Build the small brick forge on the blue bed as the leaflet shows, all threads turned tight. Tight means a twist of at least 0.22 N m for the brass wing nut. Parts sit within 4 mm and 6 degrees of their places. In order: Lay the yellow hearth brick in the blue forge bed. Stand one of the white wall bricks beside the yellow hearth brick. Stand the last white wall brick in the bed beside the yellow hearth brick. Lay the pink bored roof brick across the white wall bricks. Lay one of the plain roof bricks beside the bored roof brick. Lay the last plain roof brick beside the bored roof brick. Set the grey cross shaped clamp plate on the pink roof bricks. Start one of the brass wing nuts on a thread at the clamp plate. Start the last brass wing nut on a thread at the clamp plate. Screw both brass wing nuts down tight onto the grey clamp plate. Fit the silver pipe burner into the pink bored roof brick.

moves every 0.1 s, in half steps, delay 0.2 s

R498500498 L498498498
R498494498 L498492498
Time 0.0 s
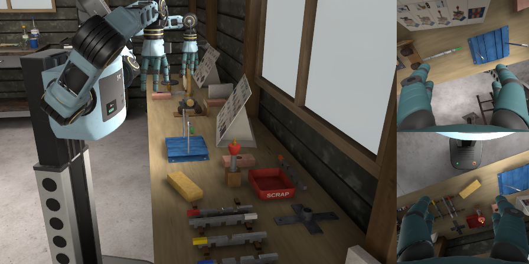C522 R467566518500600500518500598111t519434631i519566631m481566631r481434631e445527447 L492585657500600500483500402112t519566631i519434631m481434631r481566631e416540656

R498480498e500482502 L498478498e500482500
R496460498e500464502 L496460498e500464500
R496444498e500448502 L496444498e500448500
R496438498e500444502 L496438498e502444500
R496442498e500444500 L498440498e502446500
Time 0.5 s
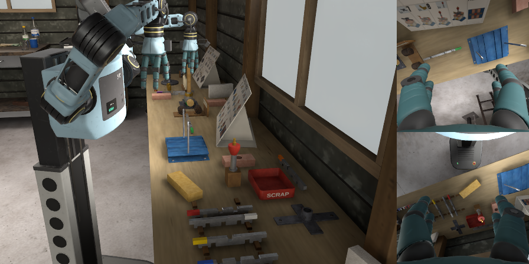C522 R467562519500600500518500598111t519434631i519566631m481566631r481434631e445522447 L492581658500600500483500402112t519566631i519434631m481434631r481566631e416536656

R498456498e502448498 L498454498e500448502
hold
R498490498
hold
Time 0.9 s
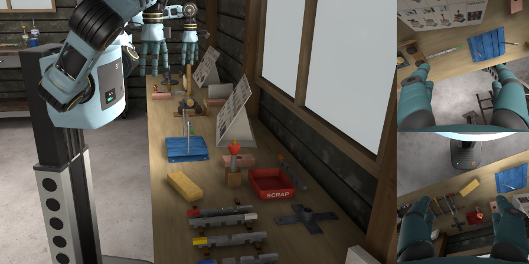C522 R467554519500600500518500598111t519434631i519566631m481566631r481434631e445514447 L492572658500600500483500402112t519566631i519434631m481434631r481566631e416527656

hold
hold
L502500490496500496500
L514506474488500492500
L531514450478498484500e506512508
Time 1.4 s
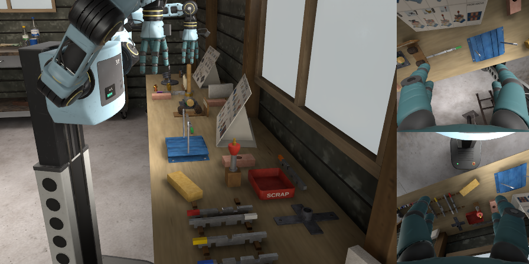C522 R467553519500600500518500598111t519434631i519566631m481566631r481434631e445514447 L492572657500600500483500402112t519566631i519434631m481434631r481566631e416527656

L549520421464496479500e510518510
L564518391448492471500e512524514
L576510361429488467500e514534518
L585490335413480463500e518540520
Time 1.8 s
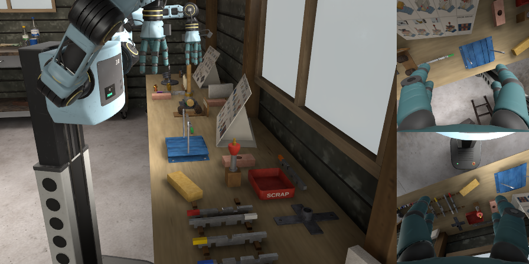C522 R467553519500600500518500598111t519434631i519566631m481566631r481434631e445514447 L501575644513597479484481403112t519566631i519434631m481434631r481566631e418529657

L591466317397472466500e522546522
L595436308384462472500e530550522
L595406314370452484500e534556521
L595384334358442500500e540564521
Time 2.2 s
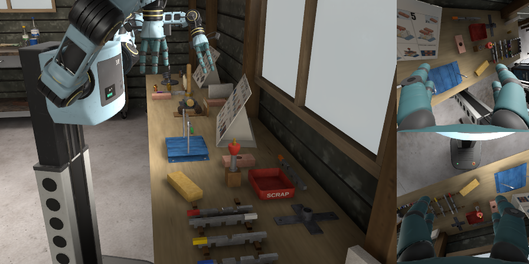C522 R467553519500600500518500598111t519434631i519566631m481566631r481434631e445514447 L515571618532574441489441420112t519566631i519434631m481434631r481566631e421536661

L594376367348434520500e544564517
L594388403347430542500
L597422440349426564500
L596466473361424580500
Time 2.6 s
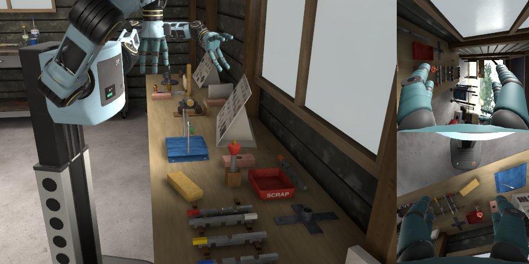C522 R467553519500600500518500598111t519434631i519566631m481566631r481434631e445514447 L534549592559510420515401498112t519566631i519434631m481434631r481566631e429546664

L588518491377424594500
L574560507398424602500e562548497
L558588525416422603500e562540493
L537604539436422605500
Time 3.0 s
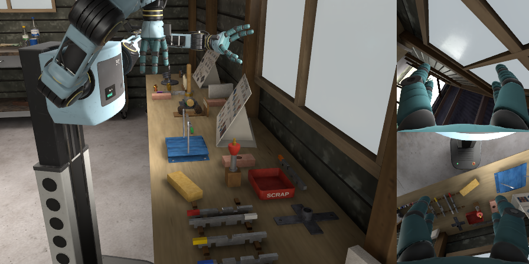C522 R467553519500600500518500598111t519434631i519566631m481566631r481434631e445514447 L549551592586501449542442570112t519566631i519434631m481434631r481566631e438554664

L507616542456426607500
Re500500500 L471620532472434606500e556514483
L436618521486444606500e554506481
L410602515496454606500e554496479
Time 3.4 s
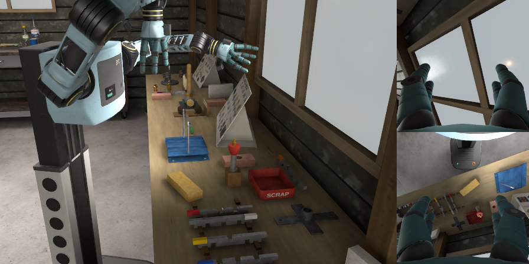C522 R467553519500600500518500598111t519434631i519566631m481566631r481434631e445514447 L552568599590537477531483593112t519566631i519434631m481434631r481566631e447559662

Re502500500 L394584518504460606500e554488479
L390556520506470604500e550484477
L390530520508478598500e548482477
L394506518505488590500e544482477
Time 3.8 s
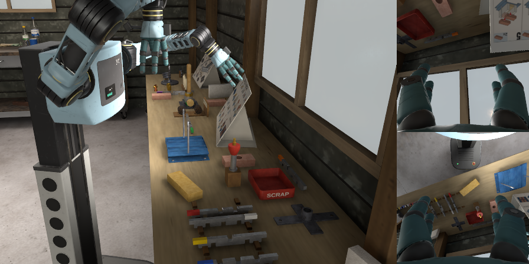C522 R467553518500600500518500598111t519434631i519566631m481566631r481434631e445513447 L537584602559581494513498599112t519566631i519434631m481434631r481566631e454558660

L400488514507496578500e538484479
L412478509505500566500e528480484
L428474507505504552500e524484486
L446476505505504538500
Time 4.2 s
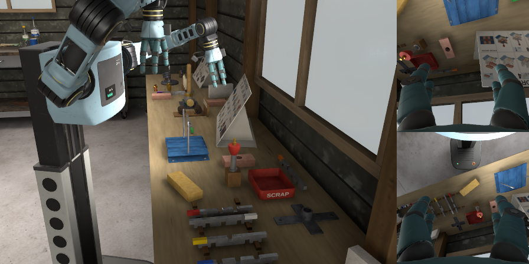C522 R467553519500600500518500598111t519434631i519566631m481566631r481434631e445514447 L518584605514599499509500600112t519566631i519434631m481434631r481566631e459555657

L464482503502504524500
L480490500502502514500
hold
hold
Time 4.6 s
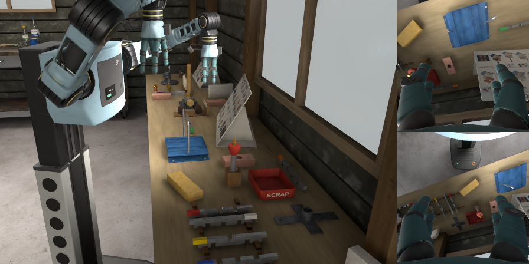C522 R467553518500600500518500598111t519434631i519566631m481566631r481434631e445514447 L513581606501600500511500599112t519566631i519434631m481434631r481566631e461554656

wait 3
L496496498
hold
hold
L496498496
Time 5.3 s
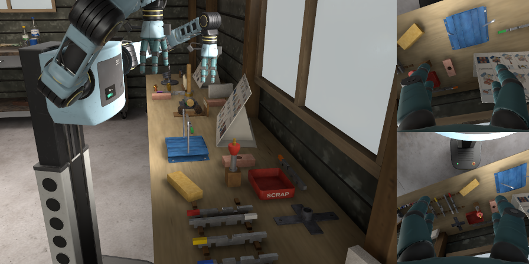C522 R467553519500600500518500598111t519434631i519566631m481566631r481434631e445514447 L512581606500600500511500599112t519566631i519434631m481434631r481566631e462553656

hold
hold
hold
R500522500500506500500t500507500i500493500m500493500r500507500
R506548504500512500500t500512500i500488500m500488500r500512500
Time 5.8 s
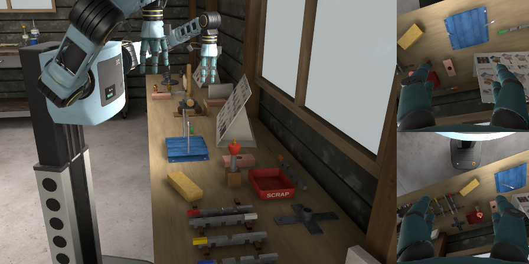C522 R467553518500600500518500598111t519434631i519566631m481566631r481434631e445514447 L512581605500600500511500599112t519566631i519434631m481434631r481566631e462553656

R514586510500522500500t500512500
R518614516500528500500t500511499i500489499m500489499r500511499e526518506
R522638520502536498500t500509500i500490500m500490500r500510500e532520511
R524652522502538498500t500508500i500487501m500487501r500513501e538524519
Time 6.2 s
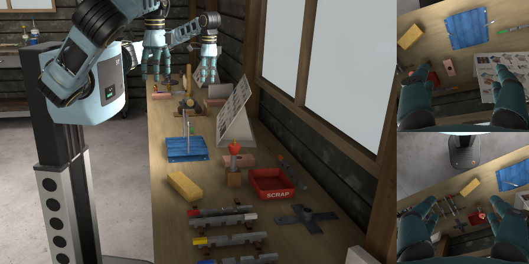C522 R469564520499600499527501596090t519447631i519554631m481554631r481446631e448516447 L512581605500600500511500599112t519566631i519434631m481434631r481566631e462553656

R526658522502540498500t500504500i500496500m500496500r500504500e546530527 L496498500
R526662522502542500500t500511500i500485500m500485500r500515500e551534535
R526662522502542498500t500499500i500501499m500501499r500499499e555538543
R526662522502542498500t500498500e557544551
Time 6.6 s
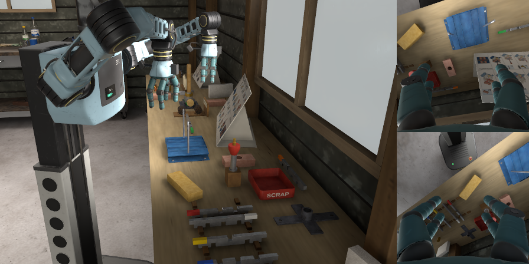C522 R474589524499600500548501588072t519456631i519544632m481544632r481456632e455520451 L512581606500600500511500599112t519566631i519434631m481434631r481566631e462553656

R526662522502540498500e557550557
R526662522502542498500e557558563
R526662522502542498500e555566567
R524658522500540498500e551574569
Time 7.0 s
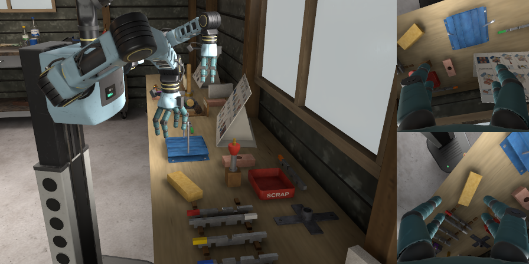C522 R479616528499600500567501575074t519454631i519545631m481545631r481455631e464528461 L512581606500600500511500599112t519566631i519434631m481434631r481566631e462553656

R524646520500536498500e543574565
R522628518502532498500
R518604514502528496500
R512580510502522496500
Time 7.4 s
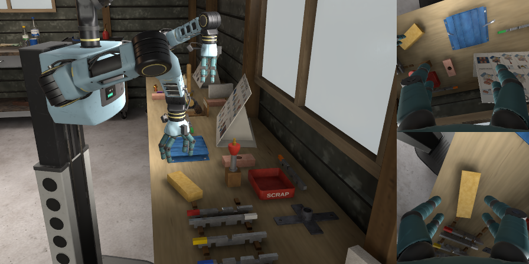C522 R483640531499600499581501559075t519454631i519546631m481546631r481454631e472540471 L512581606500600500511500599112t519566631i519434631m481434631r481566631e462553656

R506550506
R504528504
hold
R500504500500502500500
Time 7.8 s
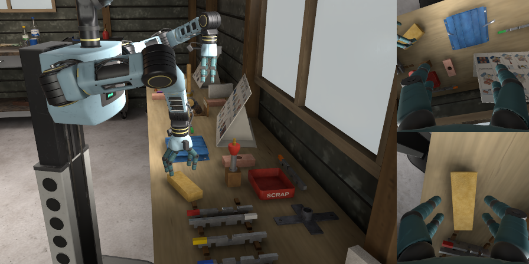C522 R485651533500600500586500551075t519454631i519546631m481546631r481454631e474546476 L512581606500600500511500599112t519566631i519434631m481434631r481566631e462553656

hold
hold
hold
hold
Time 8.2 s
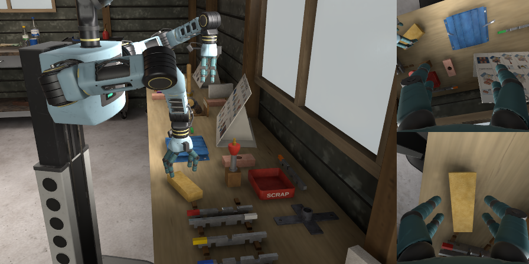C522 R485652533500600500587500550075t519454631i519546631m481546631r481454631e474547476 L512581606500600500511500599112t519566631i519434631m481434631r481566631e462553656

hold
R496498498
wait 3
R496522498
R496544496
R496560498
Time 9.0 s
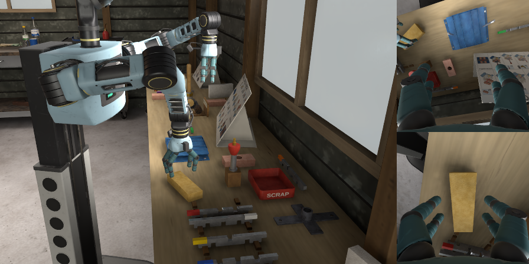C522 R485653533500600500587500550075t519454631i519546631m481546631r481454631e474547476 L512581606500600500511500599112t519566631i519434631m481434631r481566631e462553656

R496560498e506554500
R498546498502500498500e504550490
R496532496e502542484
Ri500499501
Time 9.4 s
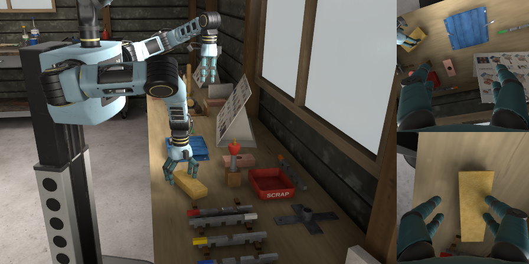C522 R485660533501600501587499550076t519454631i519547630m481547630r481454631e475554477 L512581606500600500511500599112t519566631i519434631m481434631r481566631e462553656

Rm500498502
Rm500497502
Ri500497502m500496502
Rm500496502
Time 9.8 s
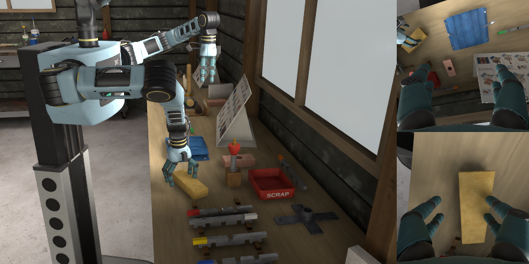C522 R485661533505600503586494550077t519454631i519548630m481548630r481454631e475556475 L512581605500600500511500599112t519566631i519434631m481434631r481566631e462554655

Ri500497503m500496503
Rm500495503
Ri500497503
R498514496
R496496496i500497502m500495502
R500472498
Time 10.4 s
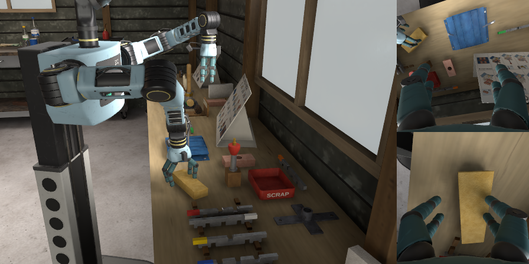C522 R485660533505600504586494550076t519454631i519547631m481547631r481454631e475555474 L512581605500600500511500599112t519566631i519434631m481434631r481566631e462554655

R504448502494498510500i500497501
R512440508m500495501
R518450518498496504500i500501499m500501499
R520472520m500503498
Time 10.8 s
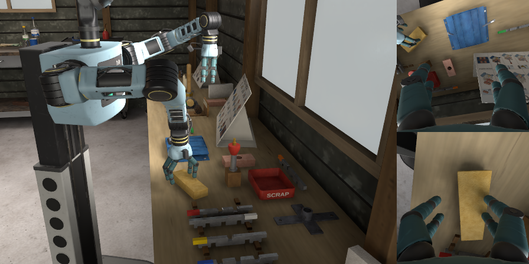C522 R486656534501600501586498550074t519454631i519544633m481543633r481454631e474553473 L513581606500600500511500599112t519566631i519434631m481434631r481566631e462554656

R518488516
R510496508500498500500i500501499
hold
hold
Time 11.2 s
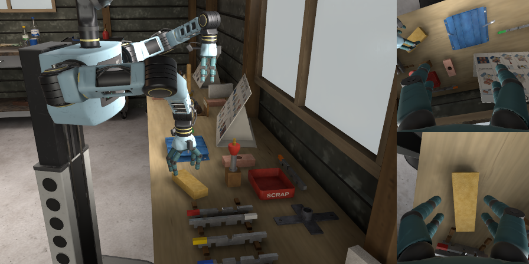C522 R489651537500600501586500552075t519454631i519545632m481545631r481454631e475553475 L512581606500600500511500599112t519566631i519434631m481434631r481566631e462554656

hold
hold
hold
hold
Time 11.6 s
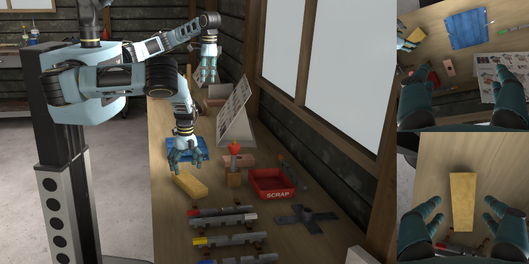C522 R489651537500600501585500552075t519454631i519546631m481546631r481454631e475553475 L512581605500600500511500599112t519566631i519434631m481434631r481566631e462554656

R498518498498500500500
R498534498e504522520
R498552498e504530524
R498558498
R498554498
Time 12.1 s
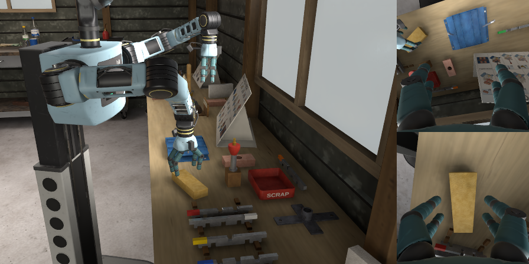C522 R489655537500600500585500552075t519454631i519546631m481546631r481454631e475555476 L512581606500600500511500599112t519566631i519434631m481434631r481566631e462553656

R498542498
R498526498
R498514498
hold
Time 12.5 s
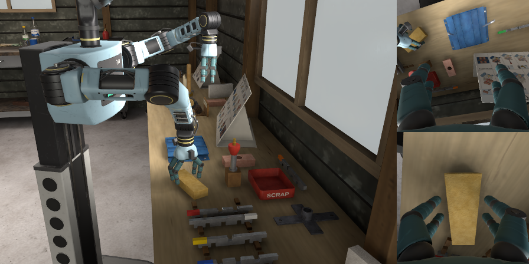C522 R489663537500600500585500552075t519454631i519546631m481546631r481454631e475560479 L512581606500600500511500599112t519566631i519434631m481434631r481566631e462553656

hold
hold
Rt500505500i500495500m500494500r500506500
hold
hold
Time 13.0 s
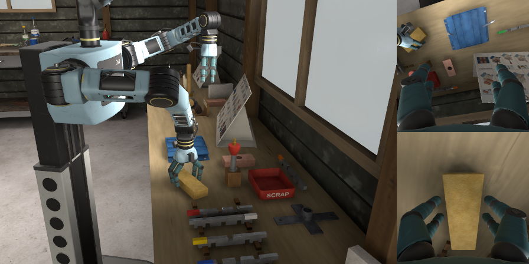C522 R489664537500600500585500552074t519455631i519545631m481545631r481455631e475561479 L512581606500600500511500599112t519566631i519434631m481434631r481566631e461553656

Rt500505500i500495500m500495500r500505500
Rt500505500i500495500m500495500r500505500
Rt500505500i500495500m500495500r500505500
Rt500505500i500495500m500495500r500505500
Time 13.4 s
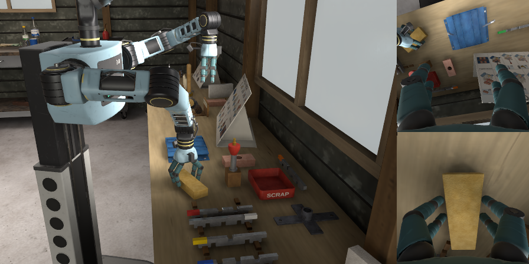C522 R489664537500600500585500552060t519462631i519539631m481538631r481462631e475560479 L512581606500600500511500599112t519566631i519434631m481434631r481566631e462553656

Rt500505500i500495500m500495500r500505500
Rt500505500i500495500m500499500r500505500
Rt500505499i500492499m500492499r500508499
Rt500518496i500472493m500472493r500528493
Rt500530490i500455482m500455482r500544482
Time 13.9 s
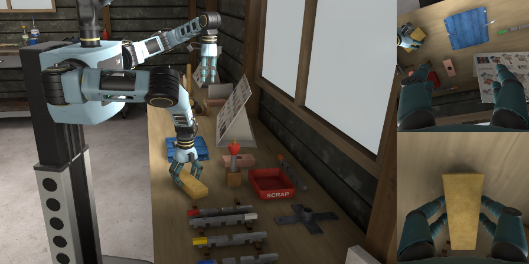C522 R489664537500600500585500552050t519468630i519534631m481534631r481468631e475560479 L512581606500600500511500599112t519566631i519434631m481434631r481566631e462553656

Rt500533488i500451477m500451477r500548477
R498484498
R498464498
R498436496m500451477
R494410490e496442474
R490386470e487420452
R481374446e477410430
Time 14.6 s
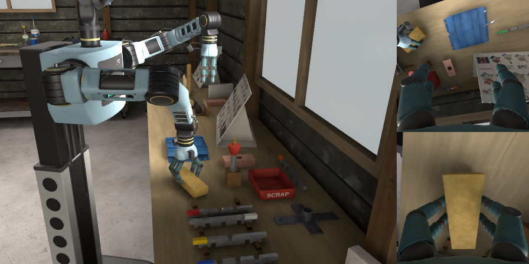C522 R489658536500600500585500552050t519468630i519534631m481534631r481468631e475556476 L512581606500600500511500599112t519566631i519434631m481434631r481566631e461553656

R473386414e465414405
R466406387e452428389
R460436369e442446381
R458458361e432458381
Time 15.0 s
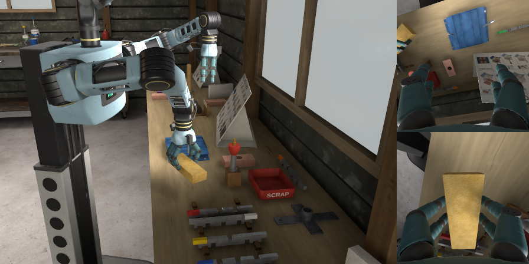C522 R486638525500600500585499552050t519468630i519534631m481534631r481468631e470542462 L512581606500600500511500599112t519566631i519434631m481434631r481566631e461553656

R458474371e430482387
R462482387e430506393
R469488410e439528407
R477492430e449534427
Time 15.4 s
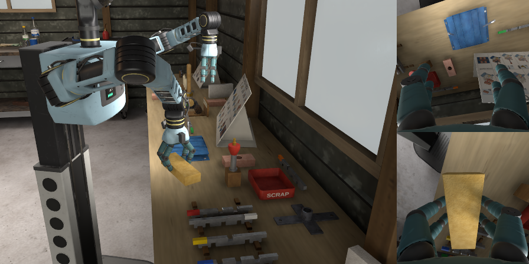C522 R480633504500600501585499552050t519468630i519534631m481534631r481468631e459537442 L512581605500600500511500599112t519566631i519434631m481434631r481566631e461553656

R483494454e465526453
R492496472
R494496486
hold
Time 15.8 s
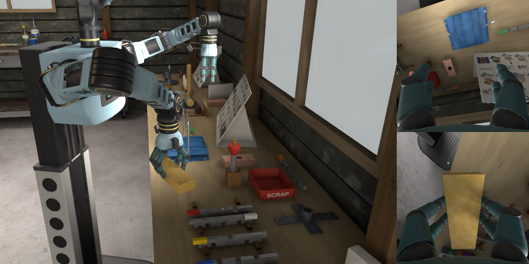C522 R478632495500600501585500552050t519468630i519534631m481534631r481468631e452542432 L512581605500600500511500599112t519566631i519434631m481434631r481566631e461553656

hold
hold
hold
B499503501
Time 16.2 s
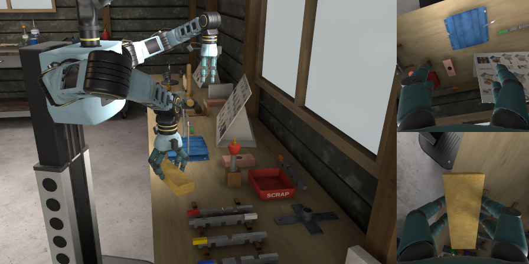C522 R477632494500600500585500552050t519468630i519534631m481534631r481468631e451542431 L512581605500600500511500599112t519566631i519434631m481434631r481566631e461553656

B497509502
B494517504
B491524506
B488530508
B486536509
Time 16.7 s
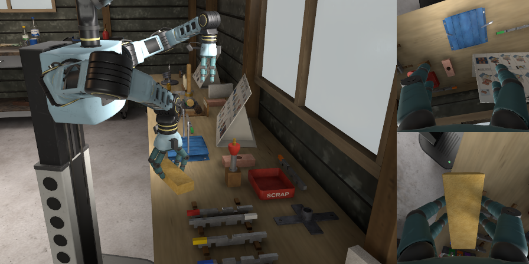C522 R477633499500600501585500553050t519468630i519534631m481534631r481468631e451542438 L511581610500600501510500600112t519566631i519434631m481434631r481566631e459553663

B484542510
B482548511
L498500502 B480552512
B478556514
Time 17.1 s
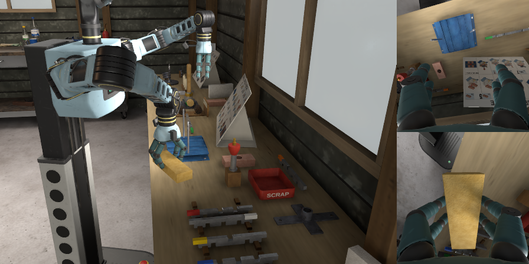C522 R475632518500600500584500555050t519468630i519534631m481534631r481468631e451542457 L506581630500600500507500600112t519566631i519434631m481434631r481566631e452553682

R496494504498500498500 B476560515
B475563516
B475566516
B474567516
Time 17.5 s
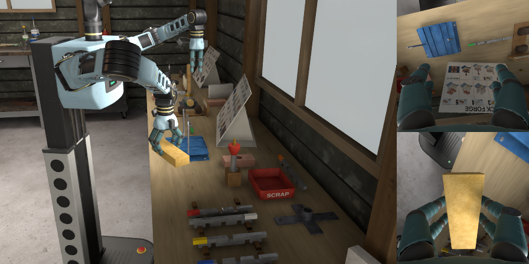C522 R470632550500600500581500559050t519468630i519534631m481534631r481468631e449542485 L495581663500600500503500600112t519566631i519434631m481434631r481566631e441553710

B474568516
B473568517
R498496498 B474568517
B474567516
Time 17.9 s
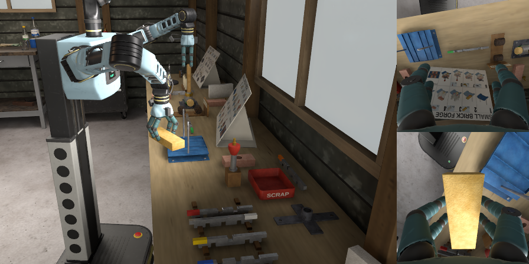C522 R464632579500600500578500562050t519468630i519534631m481534631r481468631e446542517 L485581693500600500499500600112t519566631i519434631m481434631r481566631e427553741

B475565516
B475562515
B477558514
B479555513
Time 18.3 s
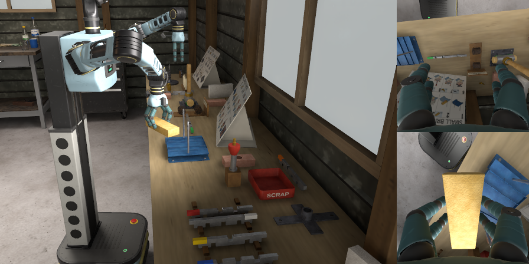C522 R456632611500600500575500566050t519468630i519534631m481534631r481468631e441542548 L472581726500600500494500600112t519566631i519434631m481434631r481566631e411553770

B481550513
B483545511
B485540510
B487534508
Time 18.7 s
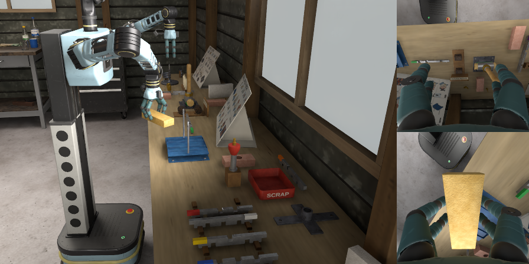C522 R448632639500600500573500569050t519468630i519534631m481534631r481468631e436542572 L459581755500600500490500599112t519566631i519434631m481434631r481566631e399553793

B489527507
B492520505
B495514503
B498507501
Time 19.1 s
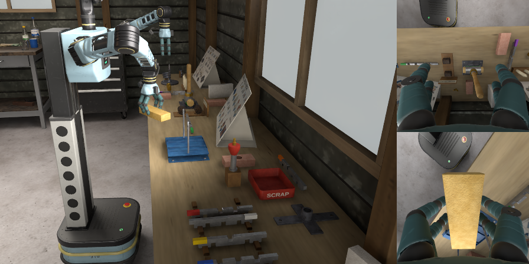C522 R444632651500600500571500570050t519468630i519534631m481534631r481468631e433542585 L452581768500600500488500599112t519566631i519434631m481434631r481566631e391553805

B502505501
B508510502
B514519504
B521529506
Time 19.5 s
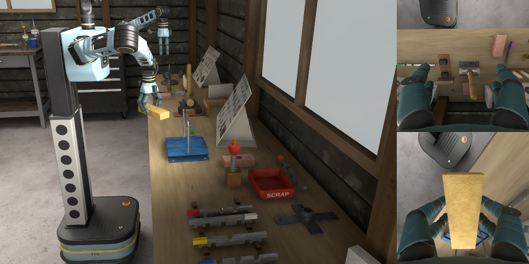C522 R443632654500600500571500571050t519468630i519534631m481534631r481468631e434542589 L451581770500600500487500599112t519566631i519434631m481434631r481566631e391553809

B528538508
B533545510
B537550511
B539553512
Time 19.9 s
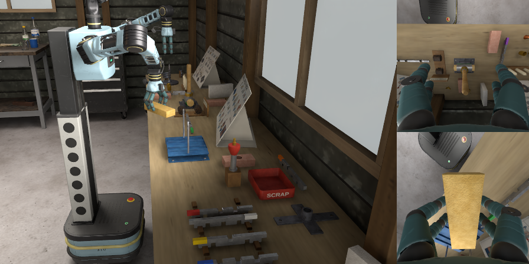C522 R455632673500600500569500572050t519468630i519534631m481534631r481468631e446542606 L460581789500600500485500599112t519566631i519434631m481434631r481566631e398553825

B541555512
B541556512
B541555511
B538552511
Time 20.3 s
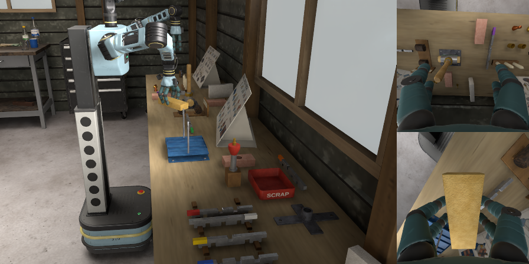C522 R470632700500600500567500574050t519468630i519534631m481534631r481468631e463542632 L471581816500600500482500598112t519566631i519434631m481434631r481566631e408553850

B535547510
Rt500531489m500451476r500547476 B530540509
B525533507
B518524505
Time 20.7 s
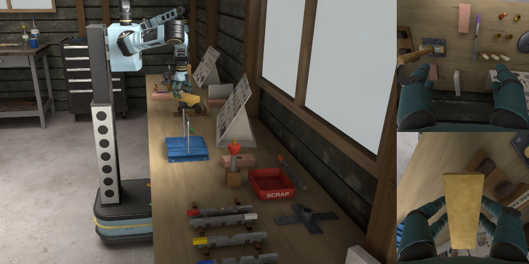C522 R483632725500600500565500576050t519468630i519534631m481534631r481468631e478542656 L481581841500600500479500598112t519566631i519434631m481434631r481566631e417553872

B511515503
hold
hold
hold
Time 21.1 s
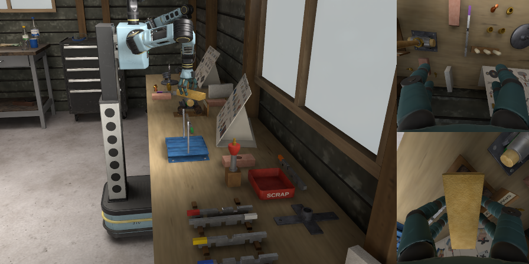C522 R488632733500600500564500577050t519468630i519534631m481534631r481468631e483542664 L484581850500600500478500597112t519566631i519434631m481434631r481566631e420553880

hold
hold
hold
hold
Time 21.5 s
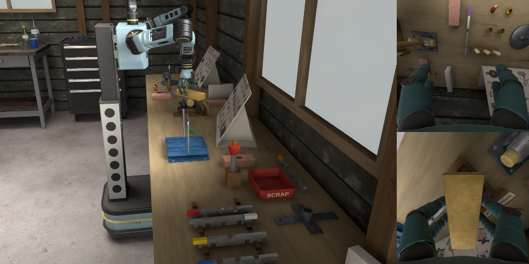C522 R487632732500600500564500577050t519468630i519534631m481534631r481468631e483542665 L484581848500600500478500598112t519566631i519434631m481434631r481566631e419553880

hold
hold
hold
hold
